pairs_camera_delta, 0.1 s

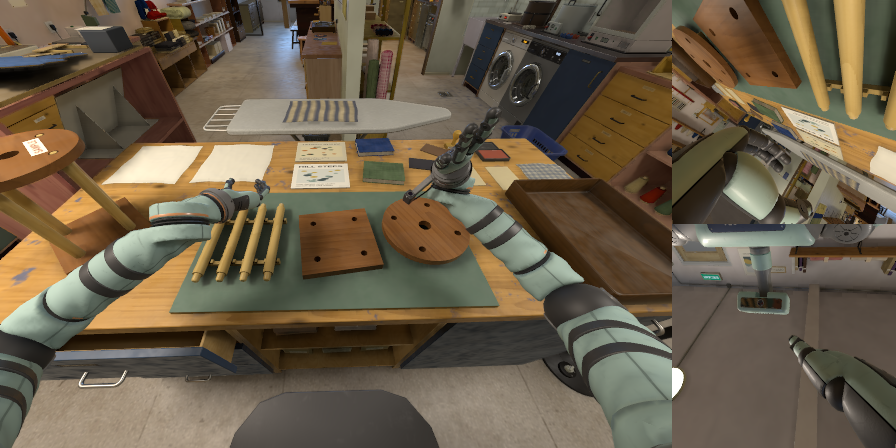R 125 -144 305, -68 -63 -37, 20 33 -92, 24, tips 46 87 62, 22 118 85, 3 129 86. L -213 -94 524, -32 -63 71, -89 -7 -46, 43, tips 12 -12 104, 18 -67 105, 3 -67 105. Camera 512, 0 -66 -75

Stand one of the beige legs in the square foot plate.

R: position x=-8 y=-21 z=+24 rotation rx=-11.1 ry=+11.3 rz=+5.2 grip=-1 thumb thumb_x=+0 thumb_y=+0 thumb_z=+1 index index_x=+0 index_y=+2 index_z=-3 middle middle_x=+0 middle_y=+0 middle_z=+0 | L: position x=+19 y=+19 z=+15 rotation rx=-17.1 ry=+3.4 rz=-5.1 grip=+1 thumb thumb_x=+0 thumb_y=+0 thumb_z=+0 index index_x=+0 index_y=+0 index_z=+0 middle middle_x=+0 middle_y=+0 middle_z=+0
